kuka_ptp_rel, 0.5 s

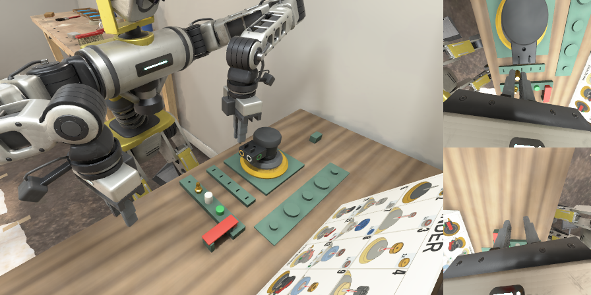R joints 98 74 -85 126 -80 99 -41, 336 -286 931, 0 1 -100, -100 -8 0, 27. L joints 113 24 -102 112 109 -80 -34, 359 44 927, 0 -1 -100, 89 -46 0, 10. Torso joints 319. Base. Camera 639 -371 1289, -50 60 -63, 78 63 -1

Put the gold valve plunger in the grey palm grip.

R: PTP_REL {A1 0.19, A2 -0.01, A3 0.13, A4 -0.03, A5 0.22, A6 0.21, A7 0.02}
L: PTP_REL {A1 1.02, A2 4.79, A3 -2.62, A4 -1.50, A5 -0.10, A6 -0.35, A7 6.77}
L: GRIP(6.2)
SET_torso({t1 -1.5})
